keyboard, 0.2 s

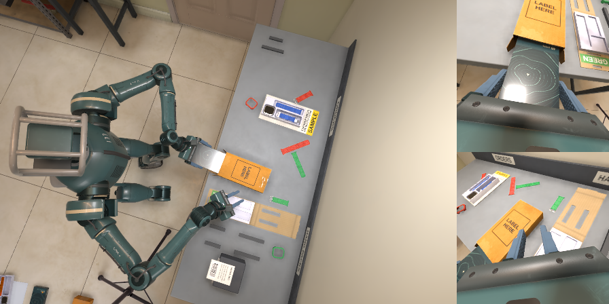R 44 1108 8, 71 61 35, 45 -1 -89, 31. L -115 1210 202, 67 69 -27, -37 0 -93, 100. Base. Camera 1243, 0 98 18, 100 0 0

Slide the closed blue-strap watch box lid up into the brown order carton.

R> d26 f14 w32 q3 j1 L> d22 f3 s9 l1 x5
